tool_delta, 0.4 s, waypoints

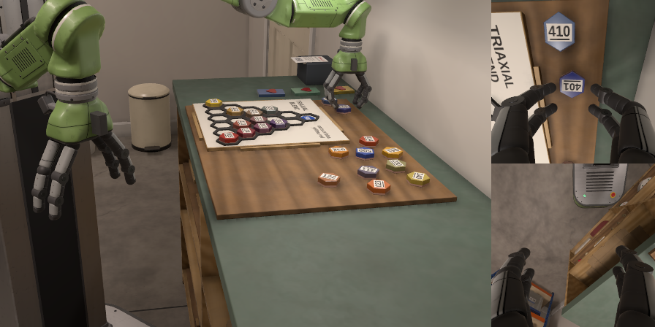R -240 407 819, 0 100 0, 59 0 81, 126, tips 18 -74 147, 18 74 147, -18 74 147, -18 -74 147. L 293 508 1603, 0 100 0, 99 0 13, 51, tips 18 34 146, 18 -34 146, -18 -33 146, -18 34 146. Base. Camera 554, 1 40 92, 100 -2 0

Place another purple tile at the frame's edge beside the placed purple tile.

R500500500500500500500 L500499517500500500489t500493500i500506500m500507500r500494500 B500500500
